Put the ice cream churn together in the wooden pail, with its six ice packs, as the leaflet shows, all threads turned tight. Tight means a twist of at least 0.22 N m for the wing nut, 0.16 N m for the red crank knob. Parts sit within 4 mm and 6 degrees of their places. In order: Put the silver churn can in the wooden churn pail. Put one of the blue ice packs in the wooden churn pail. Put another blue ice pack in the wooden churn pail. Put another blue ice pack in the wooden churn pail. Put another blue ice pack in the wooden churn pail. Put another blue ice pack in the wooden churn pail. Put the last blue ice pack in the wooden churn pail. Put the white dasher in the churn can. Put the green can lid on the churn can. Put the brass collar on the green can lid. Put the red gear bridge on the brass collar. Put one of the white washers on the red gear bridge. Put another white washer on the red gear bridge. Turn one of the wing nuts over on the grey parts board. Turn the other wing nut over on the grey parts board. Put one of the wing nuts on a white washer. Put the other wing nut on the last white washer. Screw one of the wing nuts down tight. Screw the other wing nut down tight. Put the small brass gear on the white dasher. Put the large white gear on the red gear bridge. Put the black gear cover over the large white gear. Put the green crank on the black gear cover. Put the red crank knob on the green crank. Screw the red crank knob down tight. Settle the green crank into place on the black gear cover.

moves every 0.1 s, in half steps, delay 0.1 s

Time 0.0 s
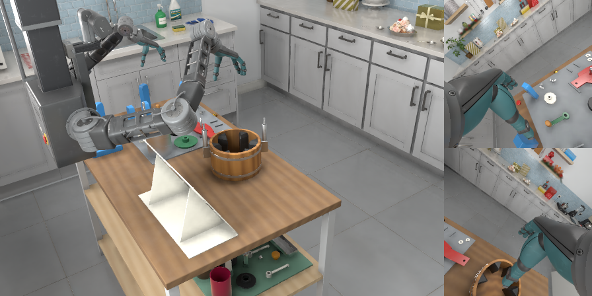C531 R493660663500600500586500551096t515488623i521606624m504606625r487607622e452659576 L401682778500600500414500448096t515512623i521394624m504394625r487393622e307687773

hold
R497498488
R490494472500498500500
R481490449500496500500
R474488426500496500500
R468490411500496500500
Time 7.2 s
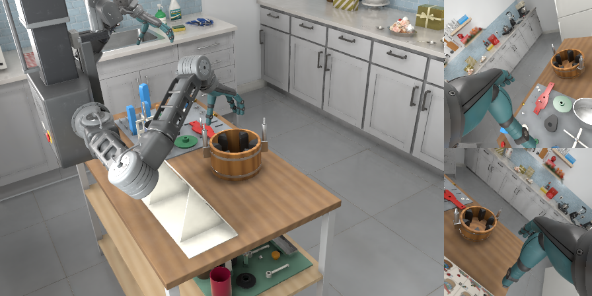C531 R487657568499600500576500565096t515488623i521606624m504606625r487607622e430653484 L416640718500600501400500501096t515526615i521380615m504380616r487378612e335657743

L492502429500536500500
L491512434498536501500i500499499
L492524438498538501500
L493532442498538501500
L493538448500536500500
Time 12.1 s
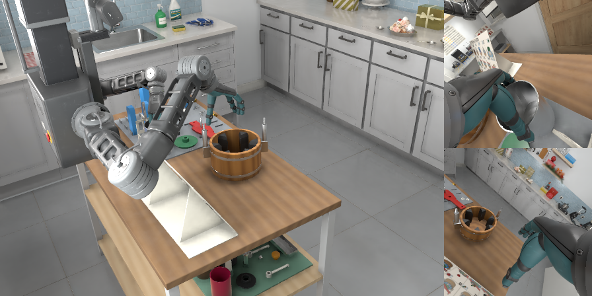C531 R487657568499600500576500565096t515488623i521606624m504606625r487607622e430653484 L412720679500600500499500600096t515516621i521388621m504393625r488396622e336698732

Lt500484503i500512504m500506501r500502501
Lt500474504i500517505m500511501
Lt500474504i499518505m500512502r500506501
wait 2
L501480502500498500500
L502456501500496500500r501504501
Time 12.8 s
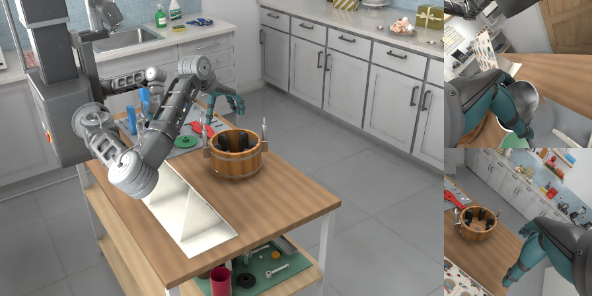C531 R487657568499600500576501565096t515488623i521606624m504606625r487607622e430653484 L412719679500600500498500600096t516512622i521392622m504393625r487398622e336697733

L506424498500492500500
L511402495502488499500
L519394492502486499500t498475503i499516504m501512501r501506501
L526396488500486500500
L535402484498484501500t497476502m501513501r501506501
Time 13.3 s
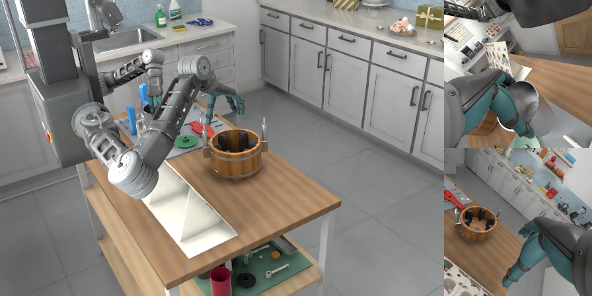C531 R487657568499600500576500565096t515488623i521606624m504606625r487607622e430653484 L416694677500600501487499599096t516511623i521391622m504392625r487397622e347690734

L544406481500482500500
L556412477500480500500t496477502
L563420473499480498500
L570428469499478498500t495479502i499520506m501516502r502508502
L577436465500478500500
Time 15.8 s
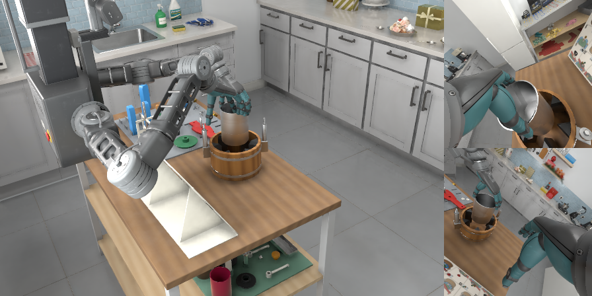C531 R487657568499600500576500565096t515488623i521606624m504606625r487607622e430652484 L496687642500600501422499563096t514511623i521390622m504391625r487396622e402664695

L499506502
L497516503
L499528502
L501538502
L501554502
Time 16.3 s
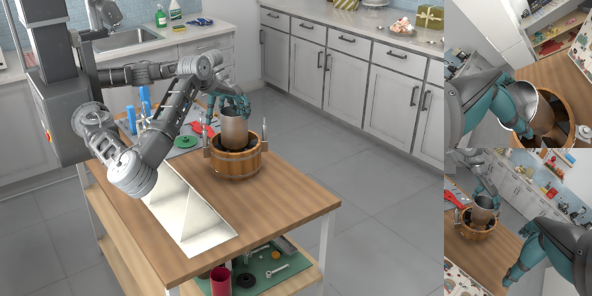C531 R487657568499600500576500565096t515488623i521606624m504606625r487607622e430652484 L496693642500600501422500563096t514511623i521390622m504391625r487396622e401668696

L500566500t497481502m501516502r502508502
L500572500
L500570500e491532505
L500560500e493524504
L502544501e492520500
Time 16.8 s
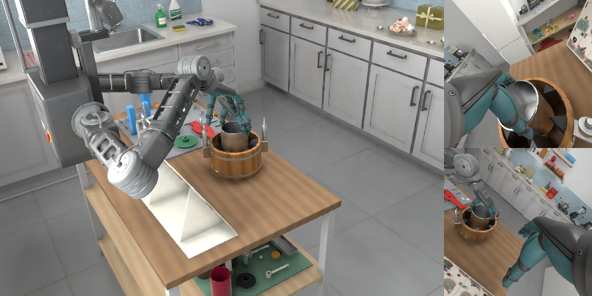C531 R487657568499600500576501565096t515488623i521606624m504606625r487607622e430653484 L496713642500600501422499563096t514511623i521390622m504391625r487396622e399677697

L502530501e497514497
L500520500e498510499
L500508500e498504501
Le499498502
hold
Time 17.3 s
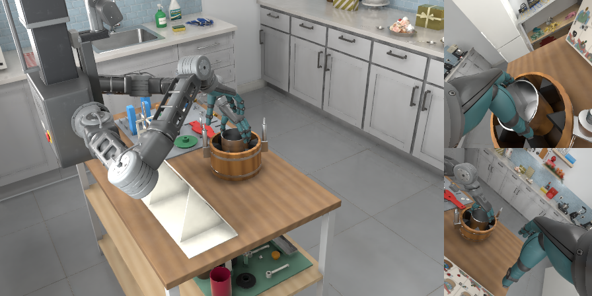C531 R487657568499600500576500565096t515488623i521606624m504606625r487607622e430653484 L496717642500600501422500563096t515511623i521390622m504391625r488396622e398679697

hold
L500504500t497488502i499515504m501513501r502506501
Lt499496501i499505502m500504501r501502500
Lt500501500i500499499m500499499r500499500
Lt500502500i500496498m500496498r500496499
Lt500503499i500495497m500494497r500494498
Lt500510495i499487491m500487491r500491495
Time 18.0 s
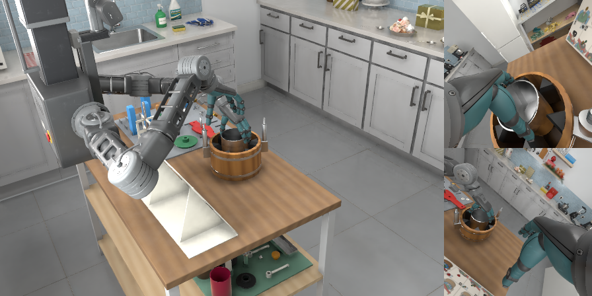C531 R487657568499600500576500565096t515488623i521606624m504606625r487607622e430653484 L496718643500600501422500563096t515516622i521387620m504389624r488393621e398680697

Lt502514491i499488491m500493494r500491495
Lt497509493i500495496r500492495
Lt497501498i500504503m500501500
Lt499497501
Lr500499499
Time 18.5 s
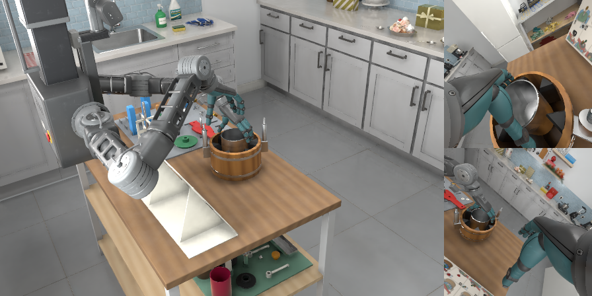C531 R487657568499600500576500565096t515488623i521606624m504606625r487607622e430653484 L496718643500600501422499563096t513526615i521379615m504381617r488382615e398680697

Li500502501
Lt501499500
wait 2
L500482500
L500464500
L502458501
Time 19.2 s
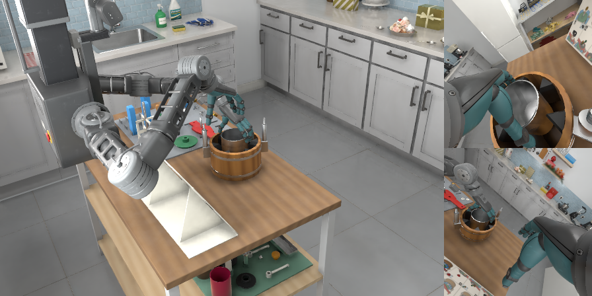C531 R487657568499600500576500565096t515488623i521606624m504606625r487607622e430653484 L496715642500600501422500563096t515524616i521382617m504381618r488381614e398678697

L501462502
L500476500
hold
hold
hold
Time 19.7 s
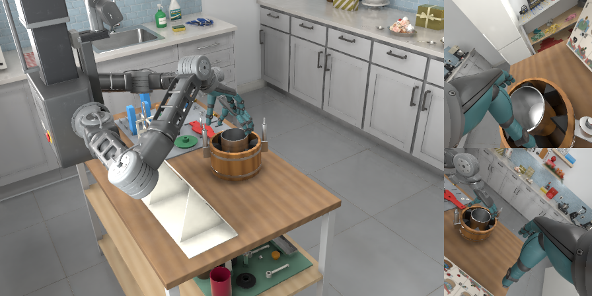C531 R487657568499600500576500565096t515488623i521606624m504606625r487607622e430653484 L496709643500600501422500563096t515524616i521382617m504381618r488381614e399676697

B500499506
B500496516
B500492527
B500489538
B499486547
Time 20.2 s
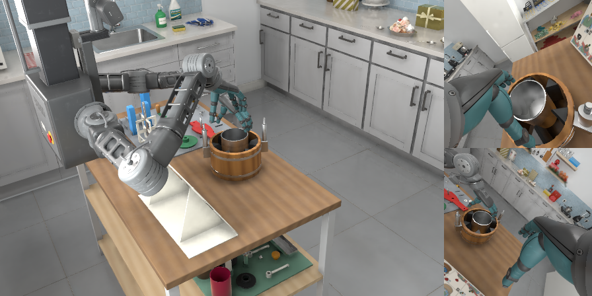C531 R491657576499600500571501571096t515488623i521606624m504606625r487607622e441653488 L494709651500600501418500557096t515524616i521382617m504381618r488381614e393676698

B498483556
B498481564
B497479570
B496478574
B494477576
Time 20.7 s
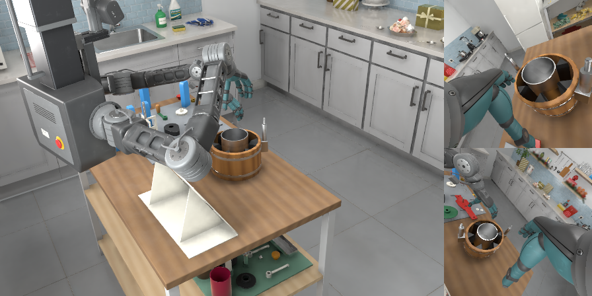C531 R498657599499600500554501584096t515488623i521606624m504606625r487607622e465653500 L485709673500600501407500538096t515524616i521382617m504381618r488381614e378676697

B492478577
B491478577
B491479575
B490481571
B489484566
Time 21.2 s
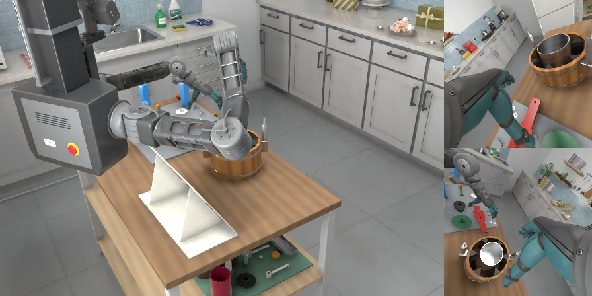C531 R497657631499600500525501597096t515488623i521606624m504606625r487607622e498653529 L461709697500600500400500507096t515524616i521382617m504381618r488381614e350676685

B490486559
B492488551
B493491541
B494494531
B496496521
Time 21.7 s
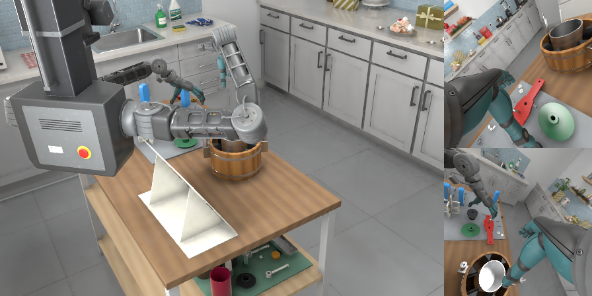C531 R489657647499600499507501600096t515488623i521606624m504606625r487607622e509653548 L442709706500600500401500489096t515524616i521382617m504381618r488381614e335676674

B498498510
hold
hold
hold
hold
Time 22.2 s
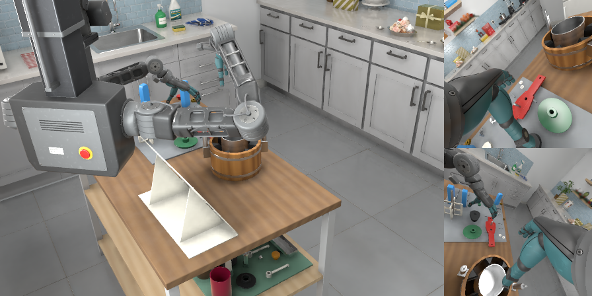C531 R488657649499600500505500600096t515488623i521606624m504606625r487607622e510653549 L440709706499600500401500487096t515524616i521382617m504381618r488381614e334676673

hold
Lt500498502i501503502m500502501r500505502
Lt501495504i502507505m501505504r500533504
Lt500491506i502512507m502509506r501569484
Lt503490506i502510506m502510506r502569459
Lt502493504i501506503m501508504r502543450
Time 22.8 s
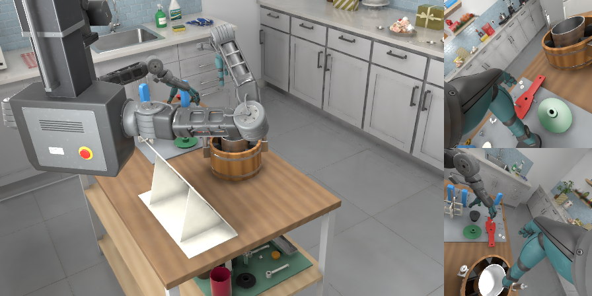C531 R488657649499600500505500600096t515488623i521606624m504606625r487607622e510653549 L440709706499600500401499487096t516516621i523392623m506389623r488447601e334676673

Lt499496502r502513470
hold
Lr500500495
L500492500t499491501i501508500m500510500
L502470499t500484501i501511500m500512500
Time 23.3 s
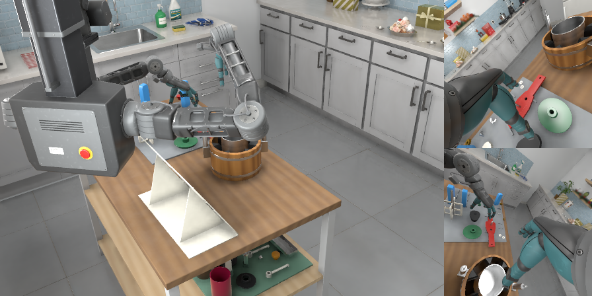C531 R488657648499600500505500600096t515488623i521606624m504606625r487607622e510653549 L440708706499600500401499487096t515511623i523398626m506395625r490460567e334675673

L495448497502502499500t500485501i500510500m500512500r500500499
L473432493504508499500t500489500i500509499m500512500
L444434485505514496500t500494500i500503500m500505500r500500499
L417454478509518495500r501500500
L398478473511522495500t500493500i500503500m500502500
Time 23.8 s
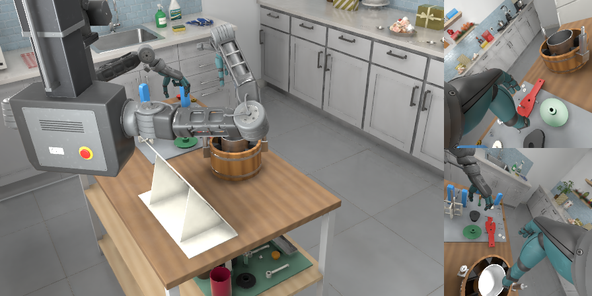C531 R488657649499600500505500600096t515488623i521606624m504606625r487607622e510653549 L429693703502600505400503496067t515493624i524411625m506410625r490460566e323673677

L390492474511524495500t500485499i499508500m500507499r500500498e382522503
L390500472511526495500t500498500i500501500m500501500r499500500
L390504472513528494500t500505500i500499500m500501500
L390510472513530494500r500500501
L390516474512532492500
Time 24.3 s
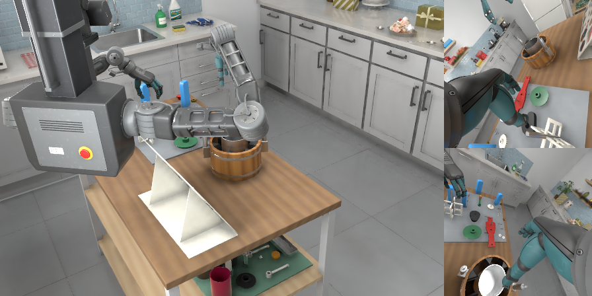C531 R488657649499600500505500600096t515488623i521606624m504606625r487607622e510653549 L400693696511598517403507521062t515491624i524414625m506413625r490460566e292679674

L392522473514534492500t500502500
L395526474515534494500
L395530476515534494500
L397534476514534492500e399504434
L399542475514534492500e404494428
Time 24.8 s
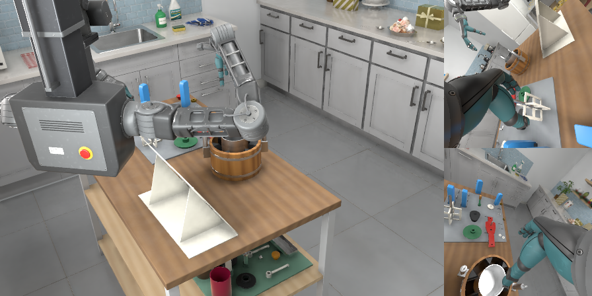C531 R488657649499600500505500600096t515488623i521606624m504606625r487607622e510653549 L372699689525593525415509552064t515493624i524413625m506414625r490460566e263684659

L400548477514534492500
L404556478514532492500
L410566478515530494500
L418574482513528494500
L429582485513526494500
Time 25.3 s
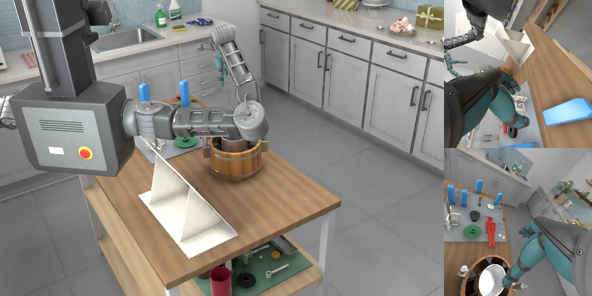C531 R488657648499600500505500600096t515488623i521606624m504606625r487607622e510653549 L347715683540587528435506575064t515493624i524413625m506414625r490460566e243679638

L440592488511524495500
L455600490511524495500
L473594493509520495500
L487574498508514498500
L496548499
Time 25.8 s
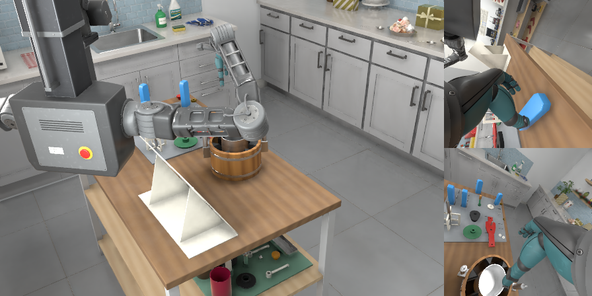C531 R488657648499600500505500600096t515488623i521606624m504606625r487607622e510653549 L337739681550582527451501587064t515493624i524413625m506414625r490460566e240681632

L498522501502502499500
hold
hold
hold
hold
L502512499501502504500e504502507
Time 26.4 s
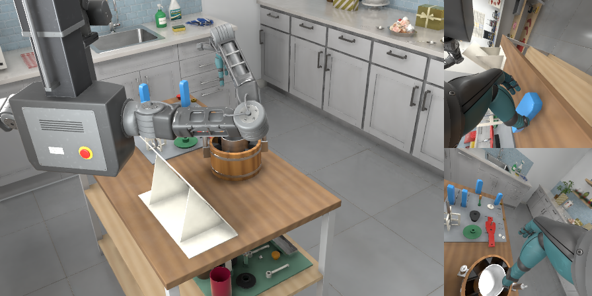C531 R488657649499600500505500600096t515488623i521606624m504606625r487607622e510653549 L336742681550582527452500587064t515493624i524413625m506414625r490460566e240682631

L502524499502502506500e507506508
L502528501
L500528500
L500522500
L500516500
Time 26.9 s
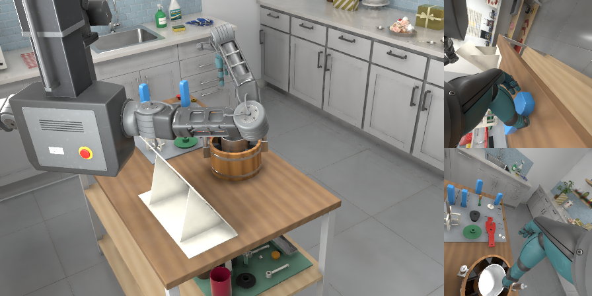C531 R488657648499600500505500600096t515488623i521606624m504606625r487607622e510653549 L337749681548583527452499588064t515493624i524413625m506414625r490460566e242685633

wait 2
L500500500
hold
Lt500494500i500505500m500505500
hold
Li500505500m500505500
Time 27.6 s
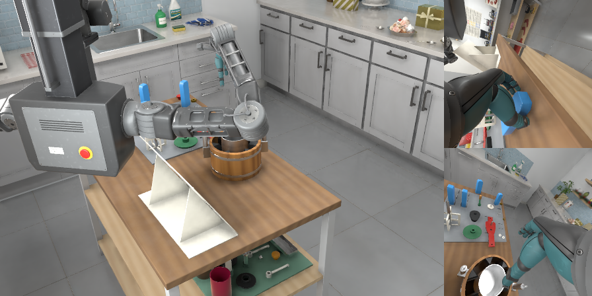C531 R488657649499600500505500600096t515488623i521606624m504606625r487607622e510653549 L337750681548583528452499588059t515490624i524416625m506416625r490460566e242685633

Lt500496500i500505500m500505500
Lt500496500i500505500m500505500
Lt500496500i500505500m500505500
Lt500496500i500505500m500505500
Lt500496500i500505500m500505500
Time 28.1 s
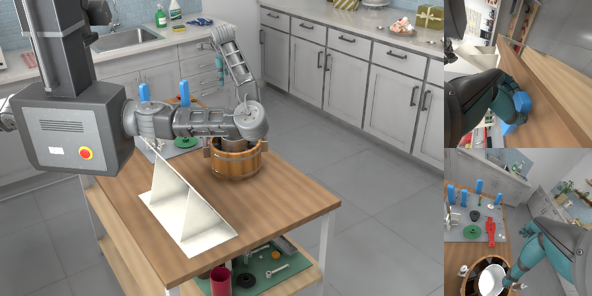C531 R488657648499600500505500600096t515488623i521606624m504606625r487607622e510653549 L337750681548583527452499588045t515484624i524424625m506424625r490460566e242685633

Lt500499500i500501500m501500500
Lt501485497i499506499m500506498r500500499
Lt502470492i499513497m500513496r500500497
Lt504460487i498519495m499518494
Lt503463488r500500497
Lt503461487i498521495m499520493r500500497
hold
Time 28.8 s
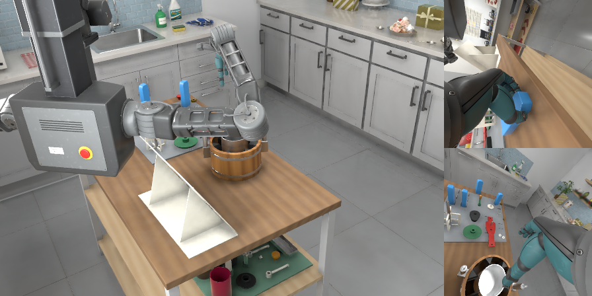C531 R488657648499600500505500600096t515488623i521606624m504606625r487607622e510653549 L337750681548583528452499588041t515481624i523425625m506425625r490460561e242685633

Lr500500497
hold
L500496500t504461486r500499497
L502478499499498502500
L504454499497494505500
L510426499495484510500r500499498
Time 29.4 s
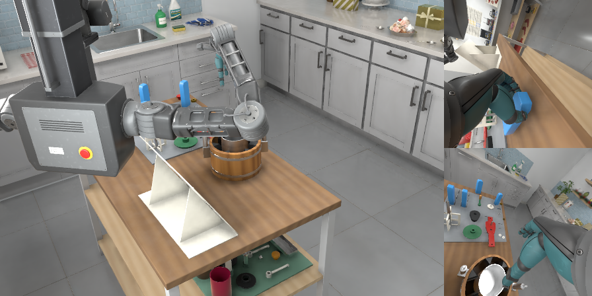C531 R488657648499600500505500600096t515488623i521606624m504606625r487607622e510653549 L337745680546584528451498587041t515481624i523426625m506426625r490459557e241683633

L518402499491474513500
L530398495488472516500
L541404492486470517500
L551412489486470515500
L557420488486470515500
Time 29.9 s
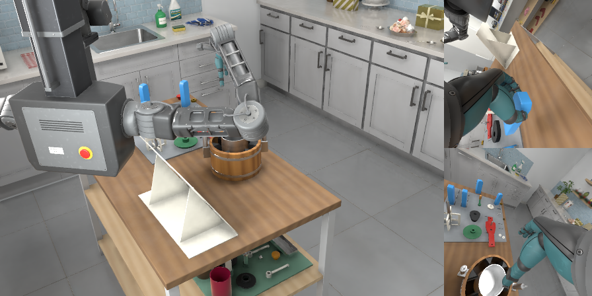C531 R488657649499600500505500600096t515488623i521606624m504606625r487607622e510653549 L344722679527592528431498573041t515481624i523426625m506426625r490458556e242679636

L561428488483470513500e544512558
L564436490482470511500
L564444490482470511500
L565452487482468509500
L565456487482468509500
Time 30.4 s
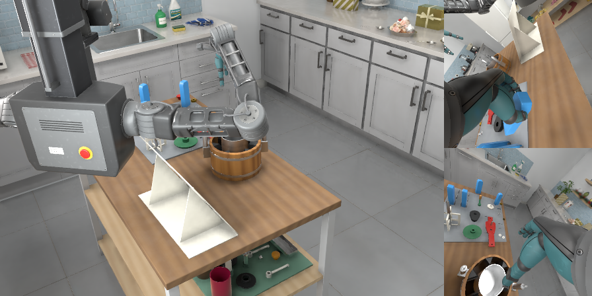C531 R488657649499600499505501600096t515488623i521606624m504606625r487607622e510653549 L362703676507598517412498548041t515481624i523426625m506426625r490458556e259683656

L566460489481470508500
L566462489481470506500
L564466490481470506500
L562470490481470506500
L562472490480470504500
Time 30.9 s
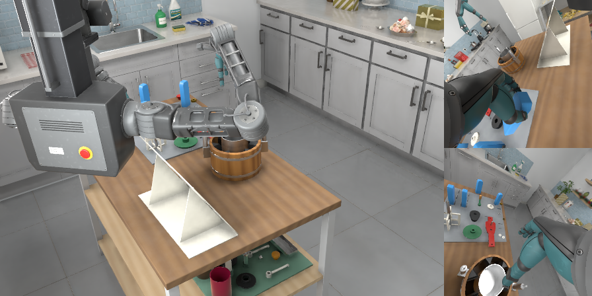C531 R488657648499600500505501600096t515488623i521606624m504606625r487607622e510653549 L380694672498600499402498521041t515481624i523426625m506426625r490458556e277682668

L562474490480468502500
L561476488479468500500
L561478488479470500500
L562480490479470498500
L562482490480470497500
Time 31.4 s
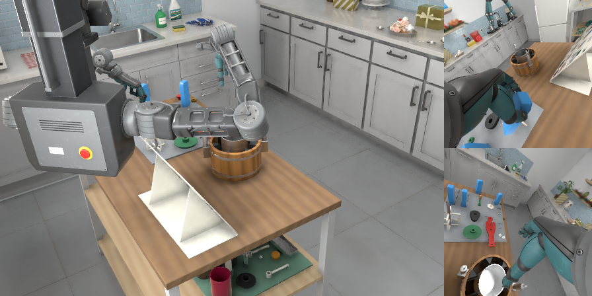C531 R488657648499600500505501600096t515488623i521606624m504606625r487607622e510653549 L395688669500598480400499495041t515481624i523426625m506426625r490458556e289680673

L561482488480470497500
L563482488480470495500e540494509
L563484488479470494500
L563486488481470491500
L565486487481470491500
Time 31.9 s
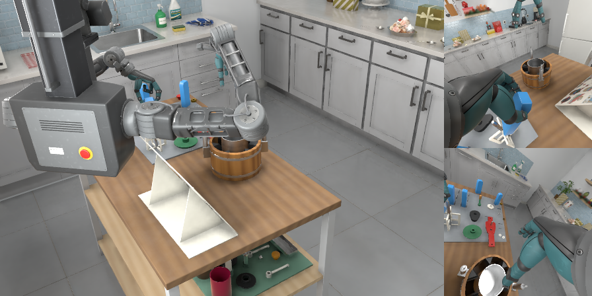C531 R488657649499600500505501600096t515488623i521606624m504606625r487607622e510653549 L415683665514591461407499464041t515481624i523426625m506426625r490458556e304680676

L567488487481470491500
L569488486482468489500
L571490486482468489500
L574492483484470488500
L578492481485470486500
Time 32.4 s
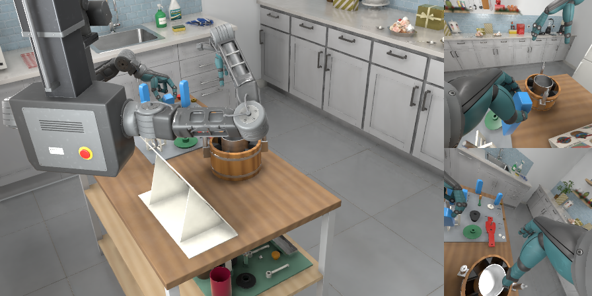C531 R488657648499600500505501600096t515488623i521606624m504606625r487607622e510653549 L433680661533582453419499441041t515481624i523426625m506426625r490458556e314681675

L580494481485470486500
L584494480485470484500
L588496479485468484500
L593500477487468483500e570506477
L597500476489470482500e568478484
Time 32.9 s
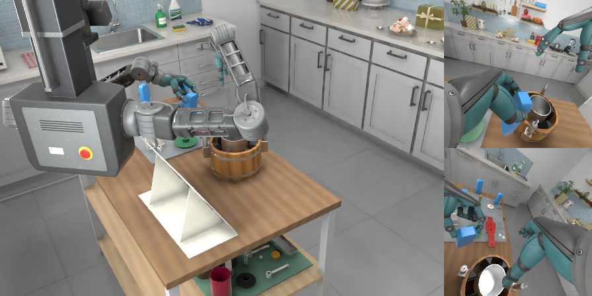C531 R488657648499600499505501600096t515488623i521606624m504606625r487607622e510653549 L460678655559568456441500419041t515481624i523426625m506426625r490458556e334685670

L591504478491472484500e558458491
L580510481491474484500e552456491
L552518487495482489500e536464494
L527522494498490494500e518478497
L511516501e504488501
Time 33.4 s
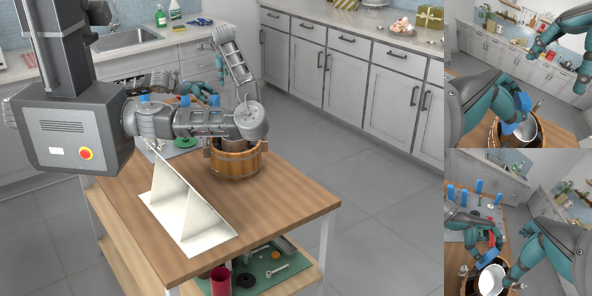C531 R488657648499600500505500600096t515488623i521606624m504606625r487607622e510653549 L478681651574557465457500410041t515481624i523426625m506426625r490458556e346676668

Lt503461486r500499500
hold
hold
L498510501499500498500e498502501
L498522499498498499500e491498505
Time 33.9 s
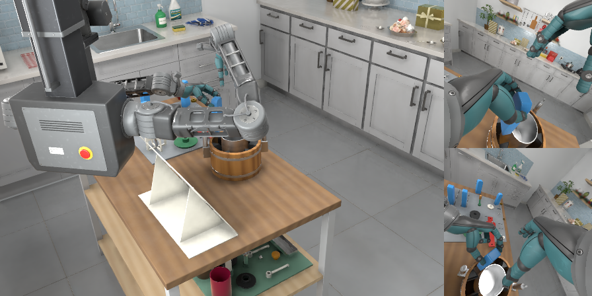C531 R488657649499600500505500600096t515488623i521606624m504606625r487607622e510653549 L479683651575557465458500409041t514481624i523426625m506425625r490457556e346675668

L498534501e493498504
L499544502e493520498
L499556502
L499568498
L499570498
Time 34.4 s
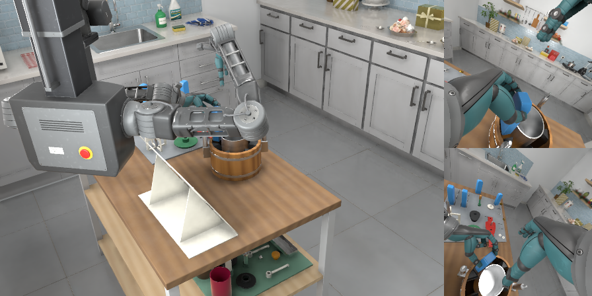C531 R488657649499600500505500600096t515488623i521606624m504606625r487607622e510653549 L478697651575556466459500409041t514481624i523426625m506425625r490457556e344681667

L500572500e493538490
L501572502e495534489
L500570500e494534487
L500556500e496530487
L500544500e497522490
